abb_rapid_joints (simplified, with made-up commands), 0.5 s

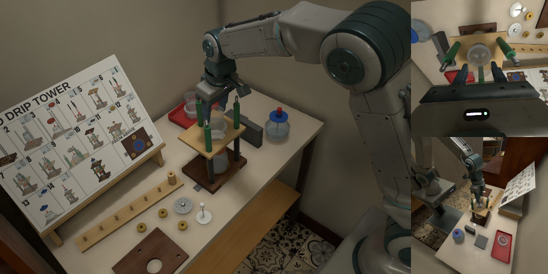R joints -20 23 -26 97 14 53 -13, 598 4 250, 16 2 -99, -4 100 1, 52. Torso joints 434. Camera 88 473 844, 54 -46 -70, -69 -72 -7
MoveAbsJ [-20.1,23.5,-26.1,96.7,14.4,53.4,-13.3], v10, fine, tool0;
g_MoveTo 52.5;
Set_torso [434.1];

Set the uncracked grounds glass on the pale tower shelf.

MoveAbsJ [-19.4,25.2,-25.2,99.0,15.5,49.5,-14.3], v60, fine, tool0;
g_MoveTo 48.0;
